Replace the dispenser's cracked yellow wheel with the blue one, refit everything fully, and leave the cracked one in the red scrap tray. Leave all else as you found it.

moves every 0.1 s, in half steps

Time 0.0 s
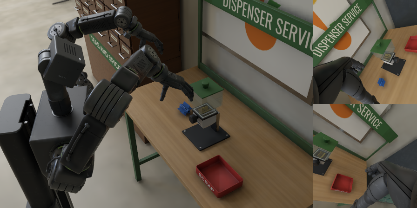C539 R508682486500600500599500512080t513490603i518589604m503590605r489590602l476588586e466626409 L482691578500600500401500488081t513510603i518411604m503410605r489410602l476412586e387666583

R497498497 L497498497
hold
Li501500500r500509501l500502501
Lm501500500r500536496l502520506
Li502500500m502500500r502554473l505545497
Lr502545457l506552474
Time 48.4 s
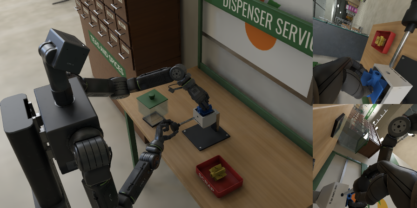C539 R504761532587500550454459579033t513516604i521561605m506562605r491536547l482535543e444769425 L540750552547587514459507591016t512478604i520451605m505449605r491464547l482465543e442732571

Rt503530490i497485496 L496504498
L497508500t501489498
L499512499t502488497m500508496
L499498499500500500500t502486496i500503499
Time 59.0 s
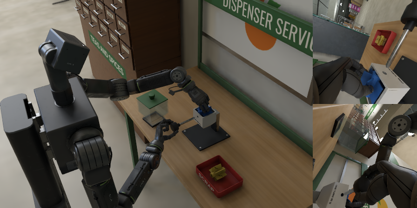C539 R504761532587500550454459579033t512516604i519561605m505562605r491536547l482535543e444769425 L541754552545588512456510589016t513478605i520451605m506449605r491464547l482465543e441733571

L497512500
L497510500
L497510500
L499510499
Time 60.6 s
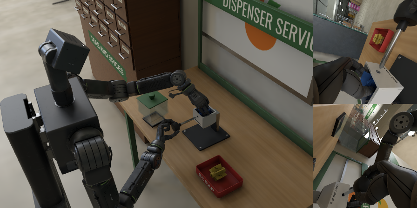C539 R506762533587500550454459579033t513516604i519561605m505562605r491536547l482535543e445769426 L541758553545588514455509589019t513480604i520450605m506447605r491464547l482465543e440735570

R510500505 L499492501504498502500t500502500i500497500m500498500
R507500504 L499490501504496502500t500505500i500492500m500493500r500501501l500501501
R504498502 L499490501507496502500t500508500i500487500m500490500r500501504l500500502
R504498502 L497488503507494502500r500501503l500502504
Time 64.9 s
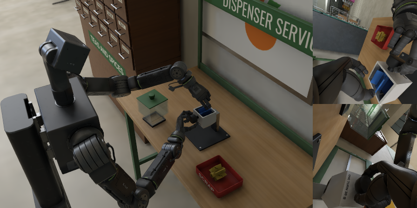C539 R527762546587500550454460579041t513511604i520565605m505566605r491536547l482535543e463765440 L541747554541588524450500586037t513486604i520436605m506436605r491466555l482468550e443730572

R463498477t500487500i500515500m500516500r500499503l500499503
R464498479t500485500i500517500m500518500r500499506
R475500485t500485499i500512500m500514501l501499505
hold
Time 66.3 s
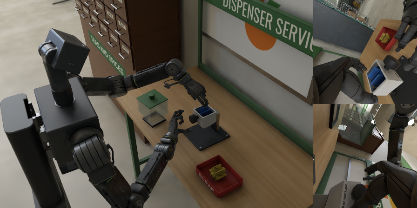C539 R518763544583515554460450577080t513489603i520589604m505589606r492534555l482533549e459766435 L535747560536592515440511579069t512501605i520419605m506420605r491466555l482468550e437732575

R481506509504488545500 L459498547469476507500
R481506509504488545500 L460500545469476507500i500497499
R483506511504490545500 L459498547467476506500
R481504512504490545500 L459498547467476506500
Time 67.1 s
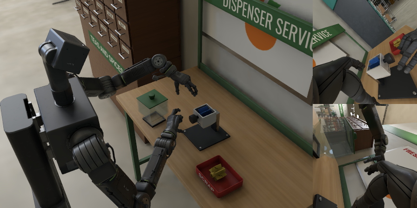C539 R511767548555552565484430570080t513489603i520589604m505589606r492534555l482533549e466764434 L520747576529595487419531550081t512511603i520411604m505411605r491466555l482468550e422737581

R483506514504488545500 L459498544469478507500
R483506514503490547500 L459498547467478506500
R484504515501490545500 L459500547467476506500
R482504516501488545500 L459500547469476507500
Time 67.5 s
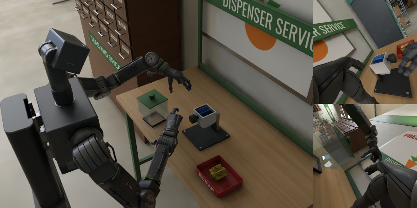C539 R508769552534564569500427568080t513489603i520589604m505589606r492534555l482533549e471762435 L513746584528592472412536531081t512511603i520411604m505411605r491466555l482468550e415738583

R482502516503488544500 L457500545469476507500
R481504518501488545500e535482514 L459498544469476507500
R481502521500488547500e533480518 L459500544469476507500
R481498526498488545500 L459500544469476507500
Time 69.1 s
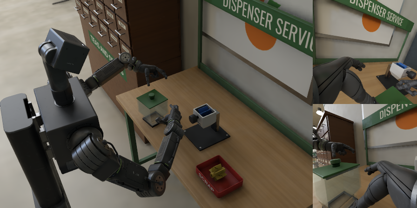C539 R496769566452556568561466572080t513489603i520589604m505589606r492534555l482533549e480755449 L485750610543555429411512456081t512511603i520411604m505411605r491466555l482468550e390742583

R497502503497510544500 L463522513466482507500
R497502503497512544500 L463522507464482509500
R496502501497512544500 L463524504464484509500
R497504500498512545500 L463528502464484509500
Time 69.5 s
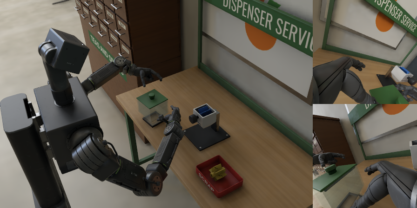C539 R496770567443542570572486568080t513489603i520589604m505589606r492534555l482533549e477756450 L479754612549541423416497445081t512511603i520411604m505411605r491466555l482468550e385744581

R497504500498512545500 L465532497464486509500
R497504500498512545500 L465534492463486507500
R496504501498512545500 L465538489463486507500
R494504500497512544500 L467540485463488507500
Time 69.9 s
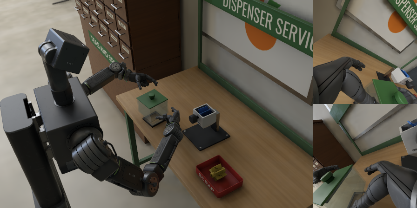C539 R495770567438526574578508562080t513489603i520589604m505589606r492534555l482533549e473758452 L473760612555525420422481440081t512511603i520411604m505411605r491466555l482468550e380746577

R494504500497512544500e499500501 L468542481463488507500e474512478
R497502500498512545500 L468542478463490507500
R497504500498512545500 L470542476463490507500
R497504500499510542500e499502501 L474538478467492506500
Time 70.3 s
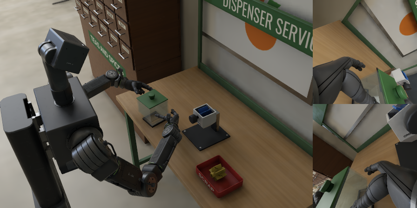C539 R494770568439510578577530556080t513489603i520589604m505589606r492534555l482533549e472758452 L467767608560509420427464442081t512511603i520411604m505411605r491466555l482468550e376749573

R494504500497510538500e506498497 L478530482474492505500
R496502498498506524500 L486518488
L493506493493498501500
R500498497
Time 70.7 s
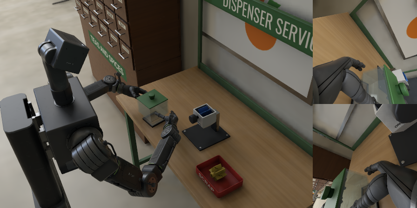C539 R494771568441501581573544552080t513489603i520589604m505589606r492534555l482533549e473758451 L465771606562501422430456444081t512511603i520411604m505411605r491466555l482468550e374750570

hold
hold
hold
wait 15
R485506514e505496512 L509508481
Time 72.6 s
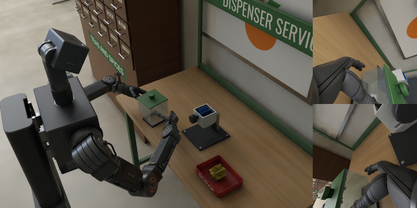C539 R494771568441501581573544552080t513489603i520589604m505589606r492534555l482533549e473758451 L465771606562501422430455444081t512511603i520411604m505411605r491466555l482468550e374750570

R474514525e508490520 L517516465
R471514530e508488523 L521516461
R477510525e506488521 L519508468
R482502519e506490519 L515502475
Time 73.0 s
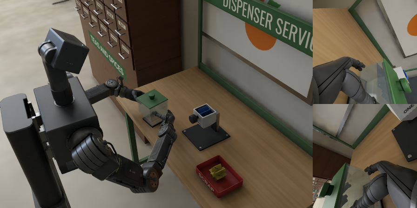C539 R490773573441501581573544553080t513489603i520589604m505589606r492534555l482533549e474756455 L468773601562501422430455444081t512511603i520411604m505411605r491466555l482468550e374752567

R484500515e507492516 L512500478
Rm501500500 L508498485
R490494507501498501500 L508494485m500501501
R491472505e518490502 L510474485
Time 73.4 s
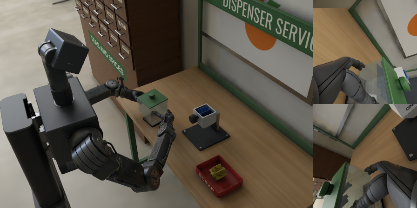C539 R489773574441502581573544552080t513489603i520589604m506590605r492534555l482533549e475756455 L469773600563501422431455443081t512511603i520411604m505409604r491466555l482468550e374753567

R497444503e526486495 L515446484500502500500
R510416493501500501500e529486490 L531418474t502500500
R526400484m500499501 L546402465500504500500m501503502
R540392476503502503500 L561392460500506500500t503499500
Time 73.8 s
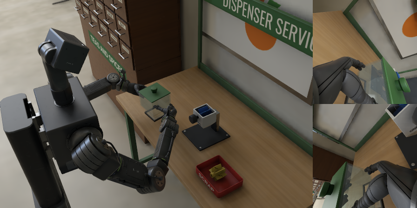C539 R494760572442502581573545551080t511489603i520589604m505590605r492534555l482533549e480754452 L474760598562502422431455443081t511511603i520411604m505409605r491466555l482468550e372750570

R549390473t503501501 L568390456500506503500t504499500
R552390471504502504500 L572390454
R553392469503502506500m500498501 L574392453499506501500m500504502
R558396468t503500500 L578396449499506501500t503499500
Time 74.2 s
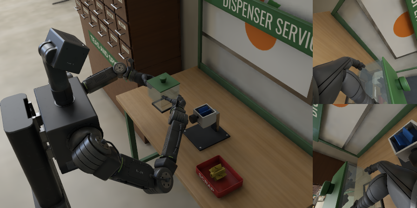C539 R505742566444500583573546550080t512490603i520589604m505591604r492534555l482533549e487750448 L486741592560504420430454445081t513511602i520411604m505409605r491466555l482468550e376744578

R565404464501504504500 L585402445500506503500t503498501
R574416459504504504500m500497502 L595414441500506503500t503497501m500505502
R582430453504504504500m500496502 L604428436500506503500t503496501
R591446451504504504500 L613444433500508503500t502495501m501505501
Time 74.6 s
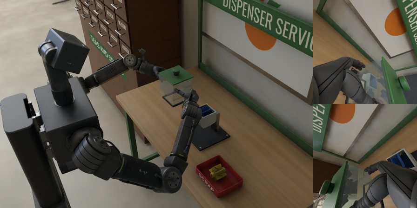C539 R520729557447498584574548548080t513490603i520589604m505591605r492534555l482533549e495744444 L502728584558505418430453447081t514510603i520411604m505408605r491466555l482468550e389739585

R597462448503504506500 L618460431500508506500t502495501m501506501
R598480447503506506500m501495502 L621478428500508506500
R600494445503506506500 L623490426501506504500t501496501m501507502
R598500444503506506500m501494502 L623498426501506504500m500508502
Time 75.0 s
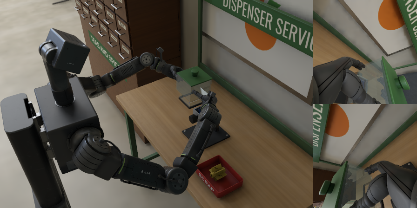C539 R540726547450496587574550545080t513490603i520589604m505591605r492534555l482533549e500739440 L522724575554507416429451450081t514510603i520411604m505408605r491466555l482468550e410737585

R594504448503504506500 L617502429501506504500
R569514460504504504500t501500499 L590514441m500508502
R542520477 L560522455500504503500t501496501m501509502
R513516493t502499499m500493502 L531520471t500496501
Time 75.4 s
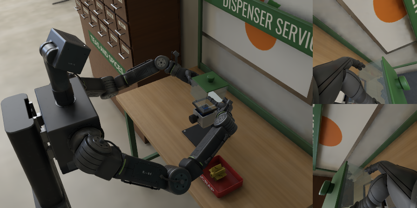C539 R553730539453494588574551543080t513490602i520589604m505591605r492534555l482533549e502737439 L537727568552509415429449451081t514510603i520411604m506409605r491466555l482468550e425736580

R498506504t502500500
R491498508501498501500t501501500 L505502485m500510502
Rt503503501m501492502
Rt501504501
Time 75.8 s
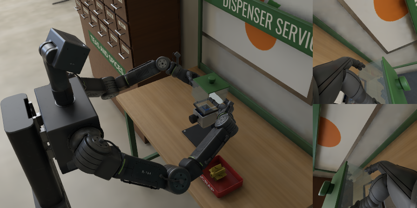C539 R554730539453494588574551543080t513490602i520589604m506591605r492534555l482533549e502737439 L537728567552510415429449451081t513510603i520411604m505409605r491466555l482468550e427736579

Rt503503501 Lm500510502
Rt501503501 Lt500496500
Rt503503501m500492502 Lm500511502
Lt499496501
Rt501503501m500491502
Rt503503501 Lt499497501
R484502507503498500500 L500504486m501511503
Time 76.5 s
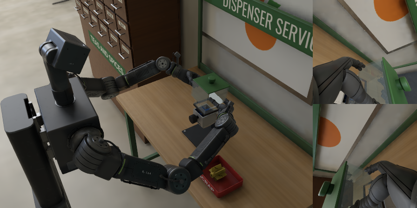C539 R554730539453494588574551543080t513490602i520589604m506590605r492534555l482533549e502737439 L538728567552510415429449451081t513510603i520411604m505410605r491466555l482468550e427736579

R480510505503500500500t501504501 L498512486501506499500
R479516506t503503501 L496518484
R481516509e494508503 L498518486
R483512511t502503501m499491502 L496514487
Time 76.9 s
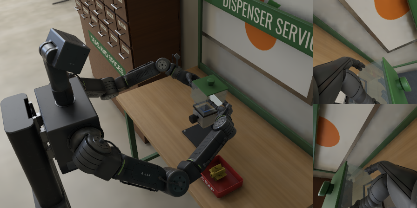C539 R553733539454494589575551542080t513490602i520589604m506590605r492534555l482533549e501739438 L537731567551511415429450451081t513509603i520411604m505410606r491466555l482468550e426737579

R481504512t499504500m499491501 L495508488
R478498512t503503501 L492504488
R477498511503498500500t503504501 L491502487497502497500m501510501
R477498511502498496500t504504501m500491502 L489506488496502493500
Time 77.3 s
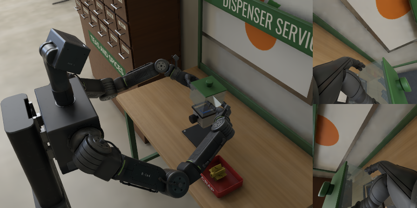C539 R551735539454494589575551542080t512489602i520589604m506590605r492534555l482533549e500740437 L535732568551511415429450451081t512509603i520411604m505411606r491466555l482468550e424738579

R477498511500498492500t503504501 L490510490495502488500
R478500512499496490500t500504501m498490502 L490512490495502488500t502497500
R478502512497496491500t504504501 L493514490495502488500
R481504512497496491500 L496514490496502490500
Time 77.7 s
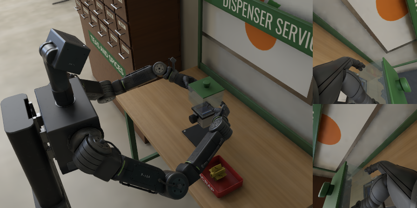C539 R550735539454498589578546542080t512490602i520589604m506590605r492534555l482533549e500740436 L533734568551506414426453452081t512508602i520411604m506412605r491466555l482468550e422741578

R483504511499496493500t503504501 L499516490496502490500t502498501m499508502
R485502511500498494500t504503501m498490503 L499510487m499507502
R487500509t503503501 L500506486
Rt502503501 Lm499506501
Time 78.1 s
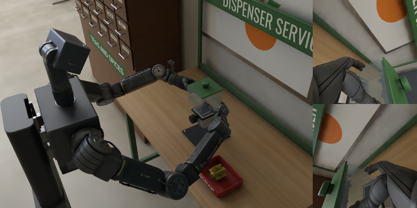C539 R549736540455501589580543541080t514490602i520589604m506590605r492534555l482533549e500741436 L533736568552503414424456453081t514508603i520411604m506412606r491466555l482468550e420743576

Rt500504501m498490502 Lm499505501
Rt498504501 Lt499498500m498505501
Rt502503501
Rt502503501 Lm498504501
Rt501503501 Lt498498500
hold
Rt498504501 Lm498504501
Rt502503501 Lm497503501
Lt497498500m497503502
R488498505t502503501m498491502 L500500489
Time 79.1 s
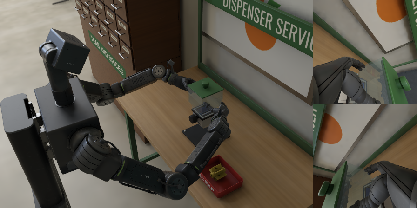C539 R549736540455501589581543541080t514490602i520589604m506589605r492534555l482533549e500741436 L533736568551502414423456453081t514508603i520411604m506412605r491466555l482468550e421743576

R493498498t501503501 L497500494
R498498489t500503501 L493500504m498503501
R506500478500496503500t498503501m498491501 L487500518
R508492459t497500501m499495500 L471492530499502499500t500502501m499502500
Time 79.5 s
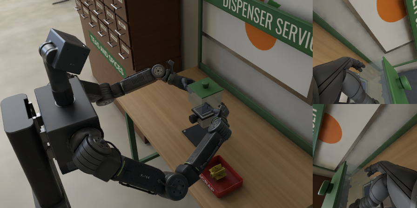C539 R549736538454500589580544542080t515493603i520589604m504582607r492534555l482533549e500741435 L532736569551502414423456453081t512506603i520411604m504414606r491466555l482468550e420743577

R505480438t498497501m501505499 L452480537t501504501m501498499
R496466419t498497500m502508499 L432466539m502496499
R491458402t501497500m502508499 L416456542
R489456401t500499500 L412454541
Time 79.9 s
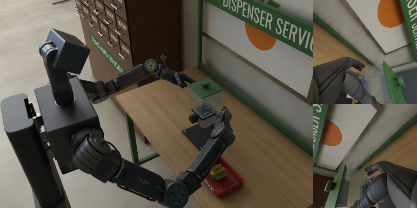C539 R550732526453500588579544542080t512490603i520589604m505588606r492534555l482533549e500741425 L522732576551502414423456454081t512510603i520411604m505411606r491466555l482468550e411742581

R490462411 L421460538
R494470435 L442470526
L468484516
L488494505
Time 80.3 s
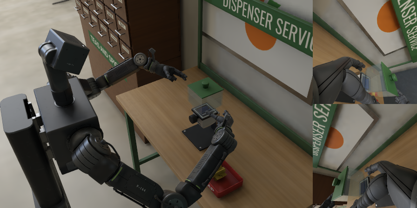C539 R549726513453500588579544542080t512490603i520589604m505589606r492534555l482533549e499740415 L511726582551502414423456454081t513510603i520411604m505410605r491466555l482468550e402740584

hold
hold
R497498497
hold
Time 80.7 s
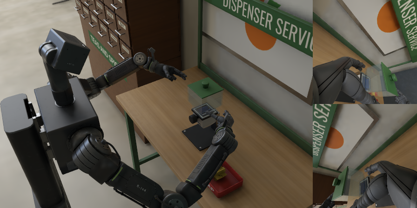C539 R549726513453500588579544542080t512490603i520589604m505589606r492534555l482533549e499740415 L510726582550502414423456454081t513510603i520411604m505410605r491466555l482468550e402740585

hold
hold
hold
hold
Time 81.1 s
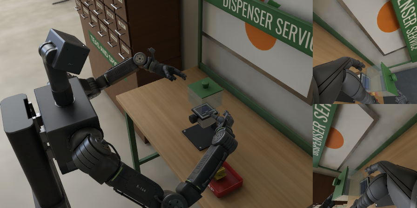C539 R549726513453500588579544542080t512490603i520589604m505589606r492534555l482533549e499740414 L510726582550502414423456454081t513510603i520411604m505410605r491466555l482468550e402740585

hold
hold
hold
hold
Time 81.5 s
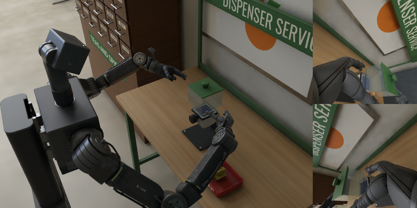C539 R549726513453500588579544542080t512490603i520589604m505589606r492534555l482533549e499740414 L510726582550502414423456454081t513510603i520411604m505410605r491466555l482468550e402740585

done
